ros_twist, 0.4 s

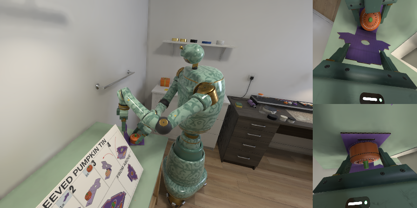R 484 178 23, 63 24 -74, -36 93 -1, 75. L 555 177 136, 5 0 -100, -3 100 0, 90. Base. Camera 468 942 657, -13 -89 -43, -99 11 7

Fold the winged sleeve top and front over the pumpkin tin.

right_twist: {linear: {x: 0.000, y: 0.000, z: 0.000}, angular: {x: 0.00, y: 0.00, z: 0.00}}
right_gripper: {position: 0.065}
left_twist: {linear: {x: -0.104, y: 0.000, z: -0.008}, angular: {x: 0.00, y: 0.00, z: 0.00}}
left_gripper: {position: 0.083}
cmd_vel: {linear: {x: 0.000, y: 0.000}, angular: {z: 0.000}}
